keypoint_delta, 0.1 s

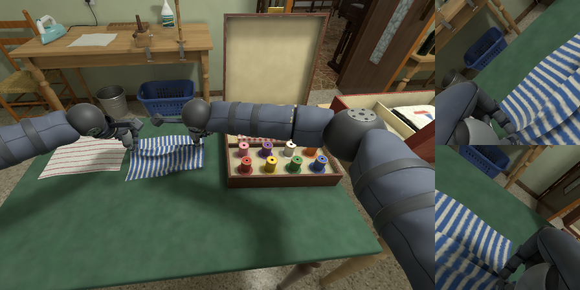R -65 474 477, 0 100 -1, -3 1 100, 0, tips 15 39 123, 17 53 124, 7 45 63, -10 43 56, -22 41 51. L -273 469 457, 0 100 0, -3 0 -100, 0, tips 16 -39 123, 17 -54 124, 6 -45 63, -10 -43 56, -22 -42 51. Base. Head 2 45. Camera 1320, 0 71 71, 100 0 0

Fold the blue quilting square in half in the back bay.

R500493500500500500500500500t501510497i501492497m500500500r500500500l500500500 L501499500t501492497i501507497m500500501r500500500l500500500 B500500500
